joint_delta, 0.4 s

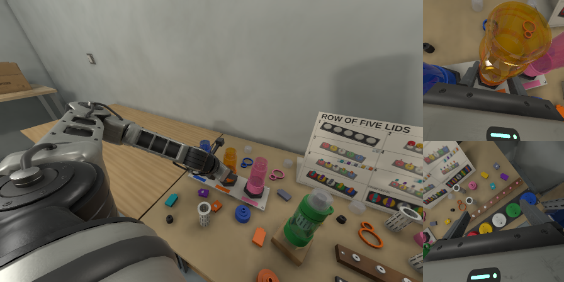R joints 128 73 -103 112 -94 87 47, 461 -359 1109, 49 -9 -87, -17 -99 0, 110. L joints 83 80 -112 128 -157 43 72, 442 298 861, 70 -9 -71, -13 -99 0, 58. Torso joints 385. Base. Head 44 33. Camera 104 62 1278, 60 58 -55, 70 -71 0

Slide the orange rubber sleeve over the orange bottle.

L495498501497494498505520 B500500500
